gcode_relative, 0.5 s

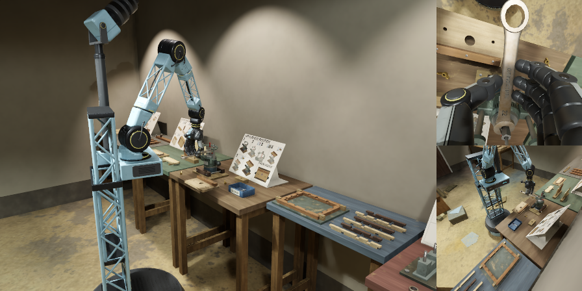R 484 294 1028, -5 9 -99, -43 90 10, 16, tips 0 -23 175, 30 18 178, 0 17 178, -30 16 178. Base. Camera -163 -1633 1564, 38 89 -23, 92 -39 -1

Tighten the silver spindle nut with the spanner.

G91 G1 X-8.9 Y30.2 Z0.2 A-0.2 B0.2 C-9.6 S1.2
M100 (thumb) 0.0 -1.1 0.6
M100 (index) 0.0 -2.3 -1.3
M100 (ring) 0.0 1.1 1.0
